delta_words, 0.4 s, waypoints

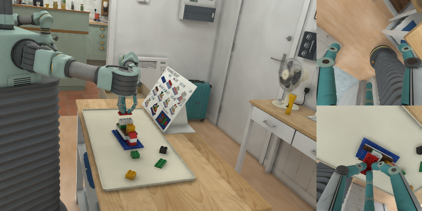R -99 508 1244, 1 100 1, 41 1 -91, 14, tips 0 -16 146, 12 8 146, -12 8 146. L -667 418 1756, 0 100 0, 100 0 7, 142, tips 0 82 147, 71 -41 147, -71 -41 147. Base. Camera 648, 4 35 94, 99 -12 0

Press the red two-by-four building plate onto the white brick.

R right 11 down 12 near 17 ccw 3 close 14t500516491i481489487m519488487 L right 0 tipaway 0 B500500500
